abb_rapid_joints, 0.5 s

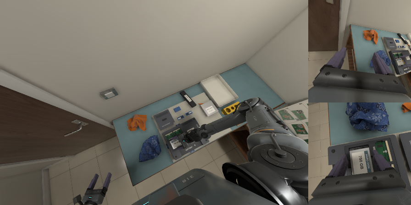R joints 34 54 -121 95 4 0 -161, 144 -192 77, 0 60 -80, 100 0 0, 76. L joints -48 81 -48 120 47 4 -123, 182 333 259, 70 -38 -61, -29 -93 24, 80. Torso joints 705. Base. Head -25 68. Camera 212 -24 1013, 34 -16 -93, -42 -91 0
T_ROB_R: MoveAbsJ [33.9,53.9,-120.5,95.2,4.0,-0.1,-161.0], vmax, fine, tool0;
T_ROB_R: g_MoveTo 76.1;
T_ROB_L: MoveAbsJ [-48.3,81.3,-48.5,119.6,47.0,3.5,-123.0], vmax, fine, tool0;
T_ROB_L: g_MoveTo 80.0;
Set_torso [704.8];
Set_base [0.0,0.0,0.0];
Set_head [-25.0,68.0];

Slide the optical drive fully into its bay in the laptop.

T_ROB_R: MoveAbsJ [41.1,63.4,-122.7,111.0,-0.3,-5.7,-162.0], vmax, fine, tool0;
T_ROB_L: MoveAbsJ [-48.3,81.1,-48.5,119.5,46.9,3.6,-123.0], vmax, fine, tool0;
Set_head [-24.9,68.0];
